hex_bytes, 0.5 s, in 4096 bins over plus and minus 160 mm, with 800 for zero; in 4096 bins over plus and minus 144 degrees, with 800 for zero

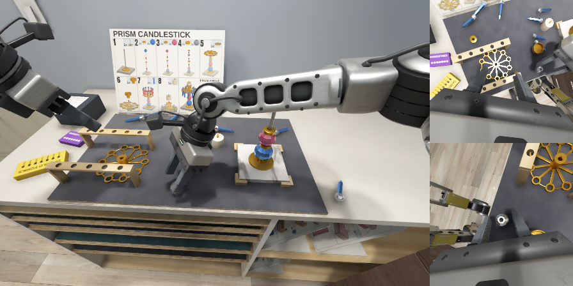R -96 349 243, -45 87 -23, -45 0 89, 45. L -273 221 301, 24 91 35, 82 0 -57, 58. Base. Head 3 44. Camera 412, 0 69 72, 100 0 0

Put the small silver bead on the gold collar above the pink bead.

7577E1911800800800976800800800800800800794800800800800800
